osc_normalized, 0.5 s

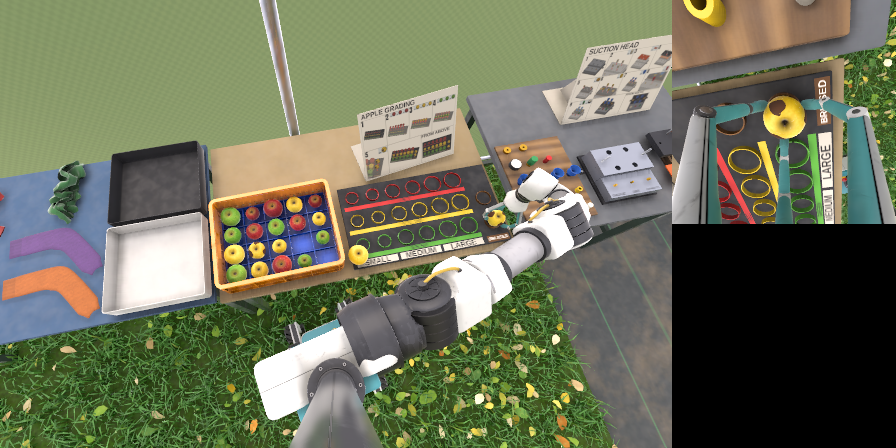R 229 -810 49, 0 -1 -100, -62 79 -1, 57, tips 0 -34 198, 30 18 199, -31 18 199. Base. Camera 25 -37 1252, 33 -13 -93, -39 -92 -1

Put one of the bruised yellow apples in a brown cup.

[0.000, 0.000, 0.000, 0.000, 0.000, 0.000, 0.26, 0.000, -0.172, 0.036, 0.251, 0.128, 0.082, -0.249, 0.133, 0.079, 0.000, 0.000, 0.000]
